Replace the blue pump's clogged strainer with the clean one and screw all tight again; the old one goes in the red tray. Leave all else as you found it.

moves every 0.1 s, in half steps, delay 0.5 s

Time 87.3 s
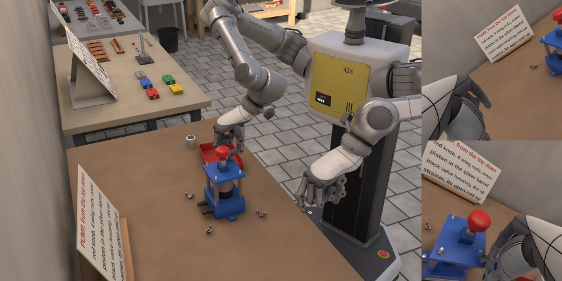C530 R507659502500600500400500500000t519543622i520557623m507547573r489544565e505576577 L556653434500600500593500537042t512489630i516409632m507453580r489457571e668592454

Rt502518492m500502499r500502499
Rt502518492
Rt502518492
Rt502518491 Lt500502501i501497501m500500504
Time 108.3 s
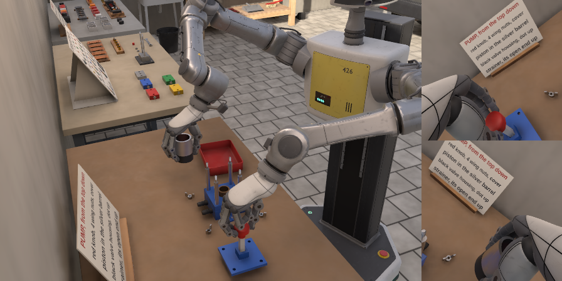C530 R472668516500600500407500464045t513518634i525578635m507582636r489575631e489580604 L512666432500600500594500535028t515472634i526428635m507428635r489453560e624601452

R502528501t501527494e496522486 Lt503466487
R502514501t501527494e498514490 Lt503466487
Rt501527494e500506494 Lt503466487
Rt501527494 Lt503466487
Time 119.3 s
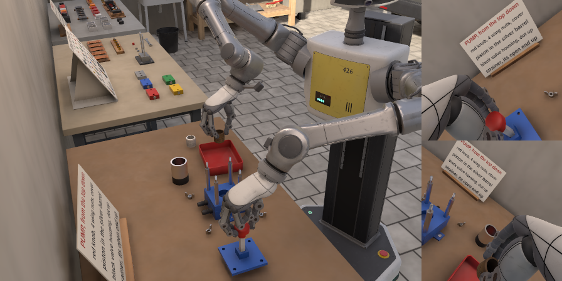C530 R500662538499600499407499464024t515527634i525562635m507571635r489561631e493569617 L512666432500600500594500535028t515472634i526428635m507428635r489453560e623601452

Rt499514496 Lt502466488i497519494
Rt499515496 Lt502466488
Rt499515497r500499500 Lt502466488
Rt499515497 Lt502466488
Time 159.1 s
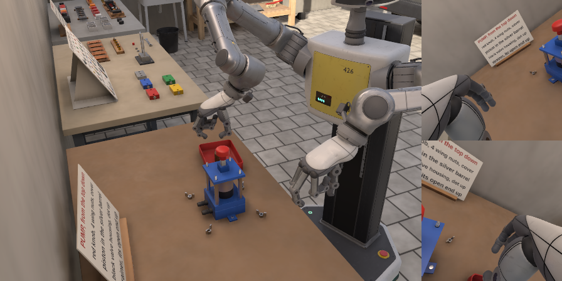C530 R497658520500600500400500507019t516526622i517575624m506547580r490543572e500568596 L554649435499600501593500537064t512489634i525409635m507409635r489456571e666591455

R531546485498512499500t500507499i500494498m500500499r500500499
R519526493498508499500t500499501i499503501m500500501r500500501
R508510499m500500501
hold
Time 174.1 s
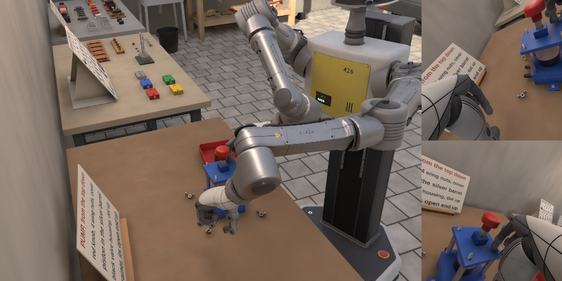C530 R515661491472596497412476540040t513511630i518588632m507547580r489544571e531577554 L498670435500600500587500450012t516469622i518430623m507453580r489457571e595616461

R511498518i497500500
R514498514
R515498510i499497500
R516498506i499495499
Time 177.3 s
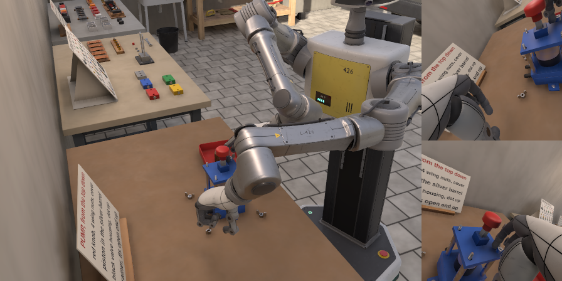C530 R515662491472596497412476540041t513511630i517591631m507547580r489544571e531578554 L498670435500600500587500451012t516469623i518430623m507453580r489457571e595616461

Ri499502500 L500498506
hold
R499498507
R495498512
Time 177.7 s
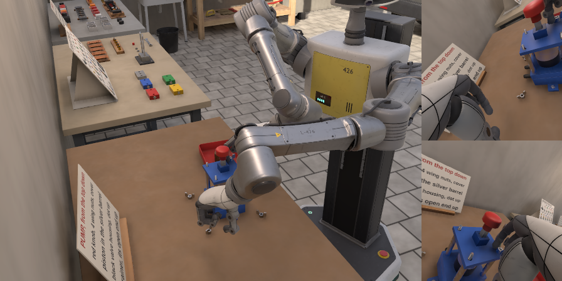C530 R515662491472596497412476540042t513511630i516592631m507547580r489544571e531578554 L498670435500600500587500451012t516469623i518430623m507453580r489457571e596616461

R494498516
R496498520
R500498521
R503500521i499501501
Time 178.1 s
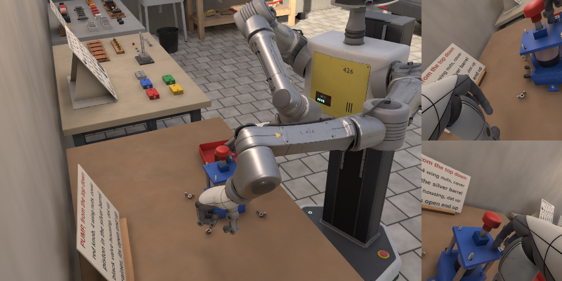C530 R515662491472596497412476540041t513511630i516592631m507547580r489544571e531578554 L498670435500600500587500451012t516469623i518430623m507453580r489457571e596616461

R507498519
R511498518i499499500
R514498514i499498500
R514498512i499497499
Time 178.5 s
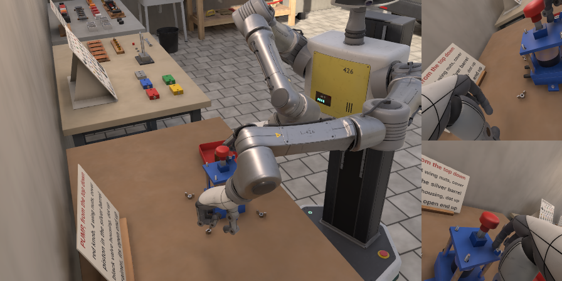C530 R514662493472596497412476540041t513511630i517591631m507547580r489544571e530577556 L498670435500600500587500451012t516469623i518430623m507453580r489457571e596616461

R516498509
R519498506i499495499
R517498501
R515498497i499494500
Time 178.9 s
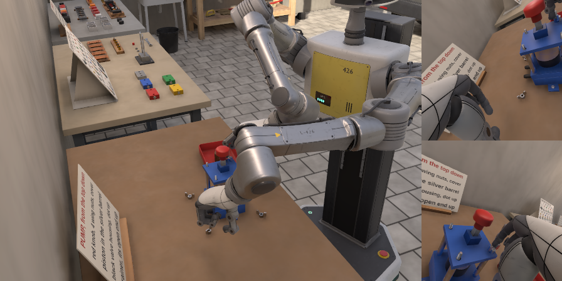C530 R514662496472596497412476540043t513511630i517594632m507547580r489544571e529575557 L498670435500600500587500451012t516469623i518430623m507453580r489457571e596616461

R514498496i500494500
R512498492i501494500
R509498489
R506500490i502495500
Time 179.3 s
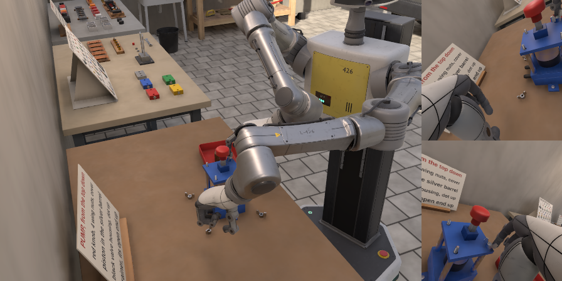C530 R517662497472596497412476540043t513511630i516594631m507547580r489544571e530575557 L498670435500600500587500451012t516469623i518430623m507453580r489457571e596616461

R501500490
R496498489
R493498489i501500500
R492498491i501501500
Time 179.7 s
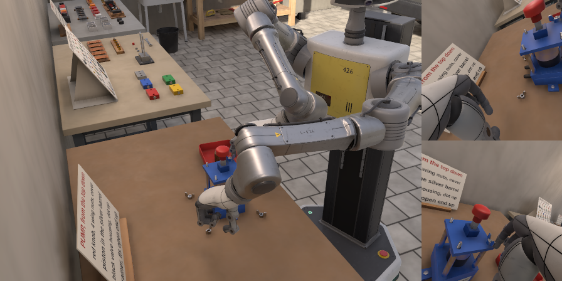C530 R520662496472596497412476540041t513511630i514592631m507547580r489544571e531575555 L498670435500600500587500451012t516469623i518430623m507453580r489457571e596616461

R491498492i501502500
R488500495
R486500498i501503501
R486500501 L502498504
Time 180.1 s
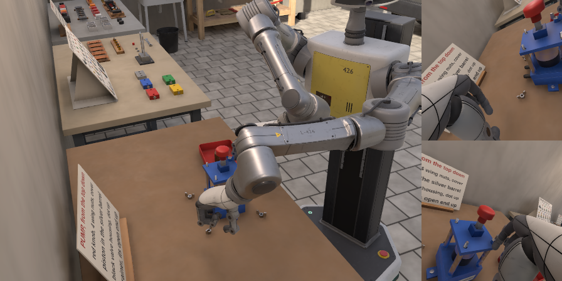C530 R520662493472596497412476541039t513511630i516587631m507547580r489544571e533577554 L498670435500600500587500451012t516469623i518430623m507453580r489457571e596616461

R485500506i502503500
R485498508i501504500
R487498512
R488498514i500505500
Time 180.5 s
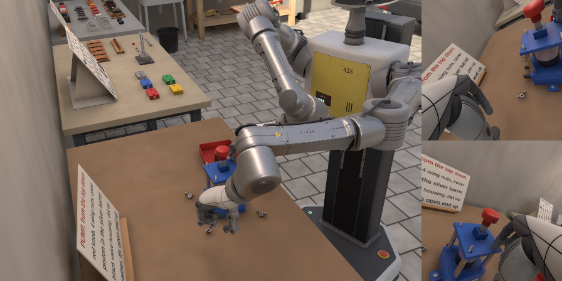C530 R518662491472596497412476541040t513511630i516588631m507547580r489544571e532578553 L498670435500600500587500451012t516469623i518430623m507453580r489457571e596616461

R491498516i500506500
R494500519i499506500
R499498520e499496504
R504498520
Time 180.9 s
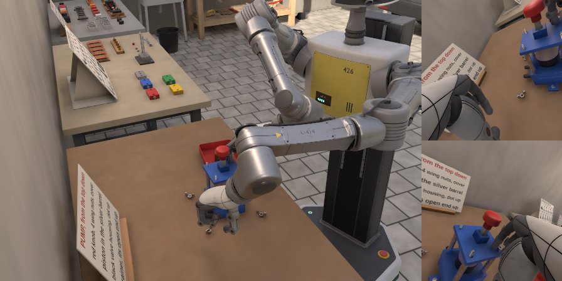C530 R516662491472596497412476540040t513511630i517588631m507547580r489544571e531578554 L498670435500600500587500451012t516469623i518430623m507453580r489457571e596616461

R507498519i498502499
R510498519i497501499
R513498516i497499499
R514496512i498497500
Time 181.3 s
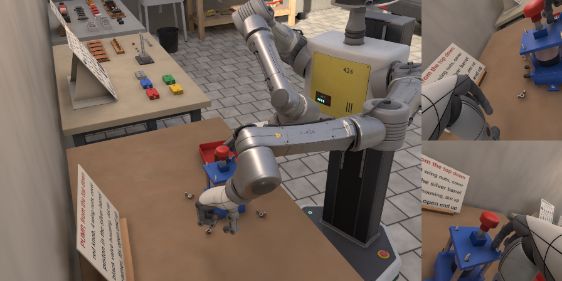C530 R514662493472596497412476540041t513511630i518591632m507547580r489544571e529577555 L498670435500600500587500451012t516469623i518430623m507453580r489457571e596616461

R515496510
R516498506i499495500
R517498501i499494500
R517498499i500493500
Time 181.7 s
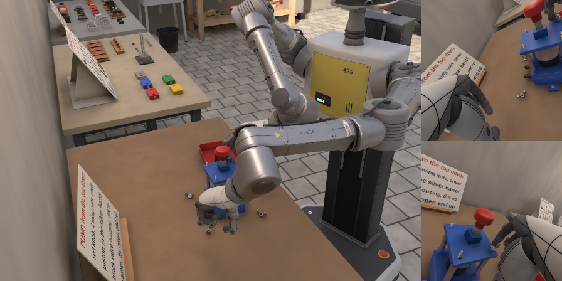C530 R515662496472596497412476540043t513511630i517595631m507547580r489544571e529575557 L498670435500600500587500451012t516469623i518430623m507453580r489457571e596616461

R515498497i500492500
R514498493i501491500
R512498489i501490500
R510498488i502489500
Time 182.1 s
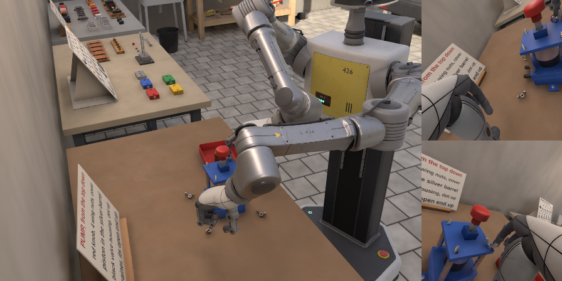C530 R517662497472596497412476540044t513511630i515596631m507547580r489544571e530575557 L498670435500600500587500451012t516469623i518430623m507453580r489457571e596616461

R508498488i503487500
Ri504486500
Ri504484500
Ri505483500
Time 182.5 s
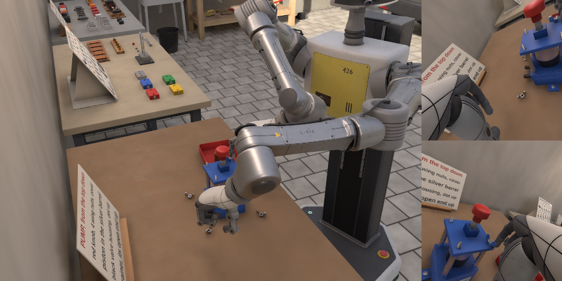C530 R519662496472596497412476541044t513511630i514596631m507547580r489544571e532575556 L498670435500600500587500451012t516469623i518430623m507453580r489457571e596616461

Ri505482499
Ri505482499
Ri505481499
Ri505481499
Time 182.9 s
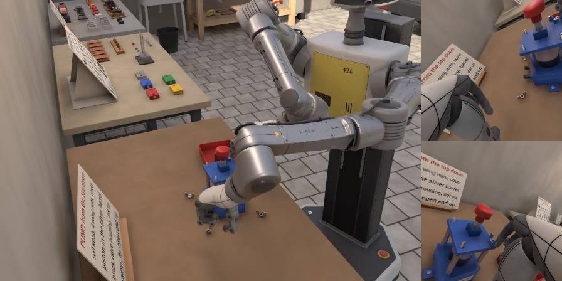C530 R520662495472596497412476541044t513511630i513597631m507547580r489544571e533576554 L498669436500600500587500450012t516469623i518430623m507453580r489457571e596616461

Ri506480499
Ri506480498
Ri506480498
Ri505479498
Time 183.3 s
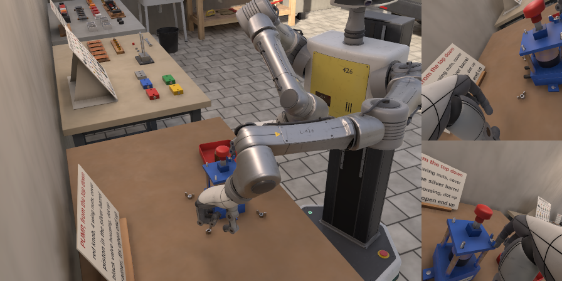C530 R519662495472596497412476542043t513511630i514595631m507547580r489544571e533576554 L498670436500600500587500451012t516469623i518430623m507453580r489457571e596616461

R506496500 L500502513
R501492511i505479498 L491510532
R501476514 L484518552
R504456511 L480522570e497502500
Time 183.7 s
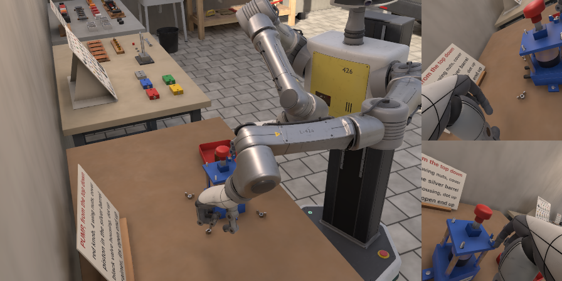C530 R519662495472596498412476542043t513511630i515594631m507547580r489544571e533576554 L498669436500600500587500451012t516469623i518430623m507453580r489457571e596616461

R509452523502498491500i500503501 L478522576e489500504
R515462544502500479500i497514502 L475520576e485504508
R514474561503502469500i496516502 L477518564500502500500e482508511
R506480568504502464500 L485512545
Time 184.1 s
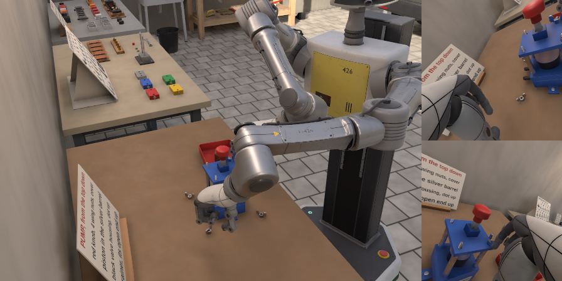C530 R519662496472596497412476542039t513511630i517586631m507547580r489544571e532575555 L497671438500600500587500451012t516469623i518430623m507453580r489457571e596616461

R493484564503494471500i498505500 L492506525
R476490556503482481500
R457494548502472491500
R440500543501466498500
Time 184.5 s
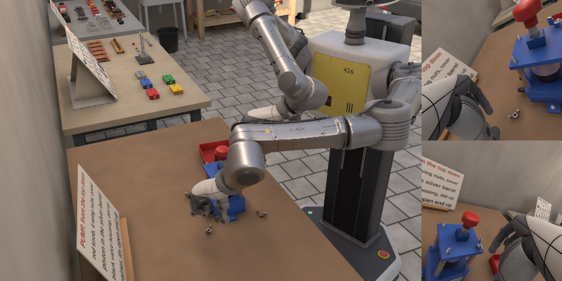C530 R522654500479598498410482540035t513511630i519579631m507547580r489544571e529569562 L492676452500600500587500451012t516469623i518430623m507453580r489457571e597616461

R431502541500464500500e452498572 L502498504
R425502542500464500500
R424500540500464500500
R425502539500466500500
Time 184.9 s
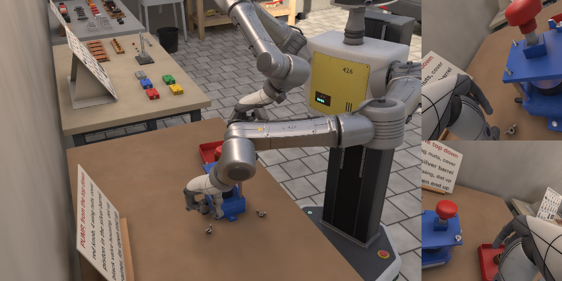C530 R521650514499600499406499535041t512511630i516590632m507547580r489544571e515565577 L490678459500600500587500450012t516469623i518430623m507453580r489457571e595616461

R425502539500466500500
R425502539500464503500
R425502539499464502500e466524587
R425502539500464500500e470528588
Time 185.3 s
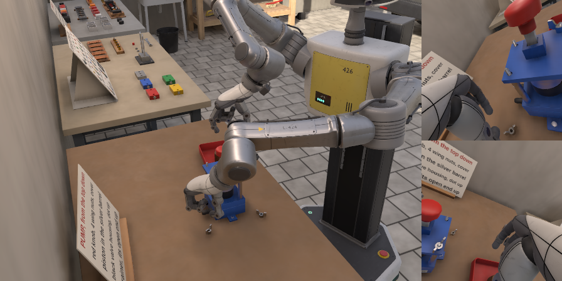C530 R506651522500600500400500509041t513511630i516590632m507547580r489544571e505564594 L490678459500600500587500450012t516469623i518430623m507453580r489457571e595616461

R424502540500464500500e472534586
R425500539499464502500e477536583
R426502537499464502500
R426502537500464500500
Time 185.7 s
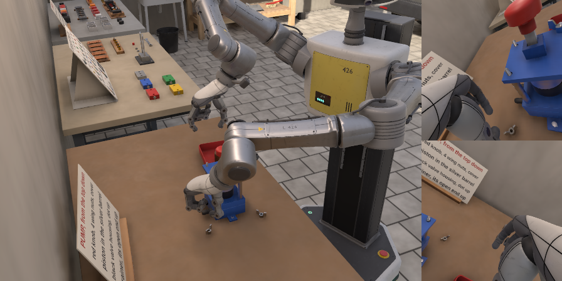C530 R489652530500600500402500482041t513511630i516590632m507547580r489544571e495568613 L490678459500600500587500450012t516469623i518430623m507453580r489457571e595616461

R433502535500468500500
R443500530497472500500
R463498519499482502500
R485498508500492500500
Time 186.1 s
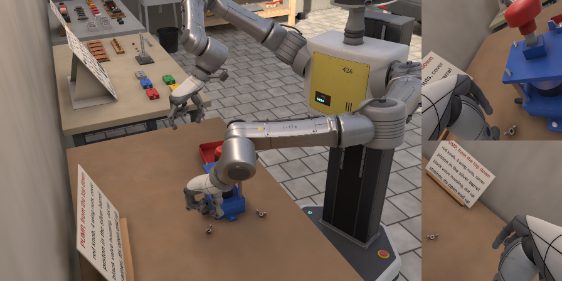C530 R473652538500600500410500456041t513511630i516590632m507547580r489544571e489574632 L490678459500600500587500450012t516469623i518430623m507453580r489457571e595616461

R500498500500498500500
hold
hold
hold
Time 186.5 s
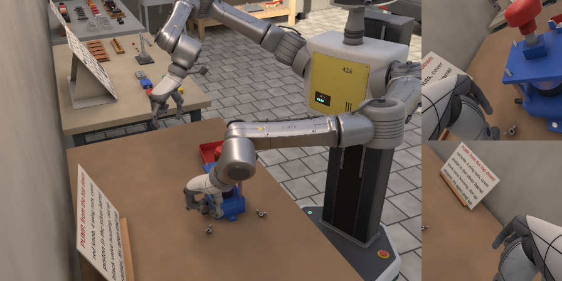C530 R458653545500600500423500436041t513511630i516590632m507547580r489544571e487582647 L489678459500600500587500450012t516469623i518430623m507453580r489457571e595616461

hold
R507498498 L504498498
hold
L504498498
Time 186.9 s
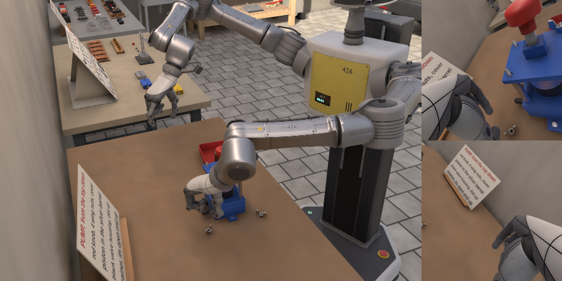C530 R456653546500600500425500433041t513511630i516590632m507547580r489544571e486583648 L490678459500600500587500450012t516469623i518430623m507453580r489457571e595616461

hold
hold
L501524498500498500500
L500548494
L501558493499498502500
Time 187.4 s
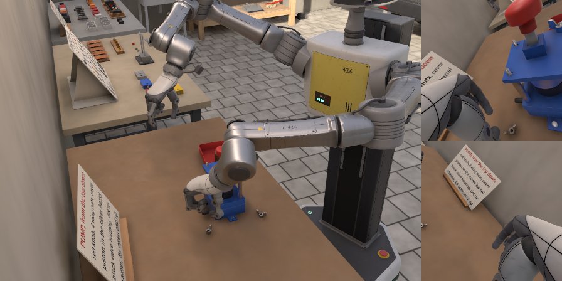C530 R456653546500600500425500433041t513511630i516590632m507547580r489544571e486583648 L490678459500600500587500450012t516469623i518430623m507453580r489457571e595616461

L502552494499496502500e492528504
L503542497
R504496501 L503532500
L503518503
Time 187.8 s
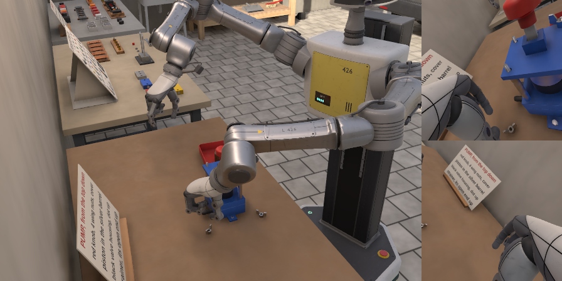C530 R456653546500600500425500433041t513511630i516590632m507547580r489544571e486583648 L489681458500600500587500451012t516469623i518430623m507453580r489457571e595617461

hold
hold
hold
Lt501496500i501503500
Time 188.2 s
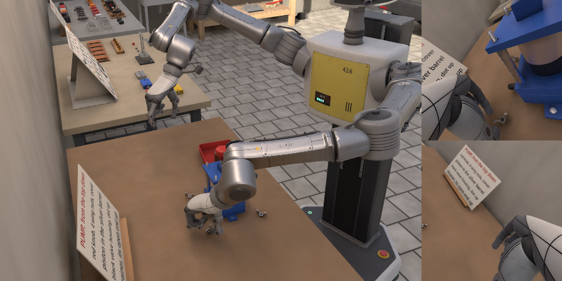C530 R456653546500600500425500433041t513511630i516590632m507547580r489544571e486583648 L489692457500600500588500452012t516469623i518430623m507453580r489457571e594623462

Lt501494500i501505500
Lt501494500
Lt501494500i500505500
Lt501494500i500505500
Lt501494500i500505500
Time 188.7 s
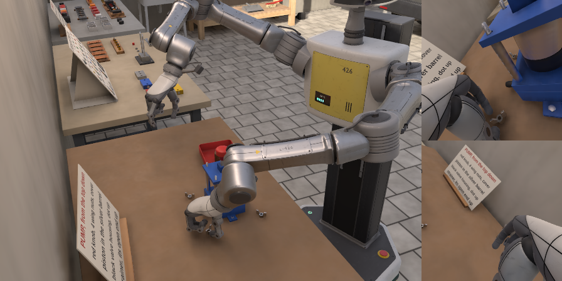C530 R456653546500600500425500433041t513511630i516590632m507547580r489544571e486583648 L489694457500600500588500452012t516469623i518430623m507453580r489457571e594625462

Lt501494500i500505500
Li501505500
L503492500t500499500i500503500
L503478500t501493497i501506496m500500499r500500499
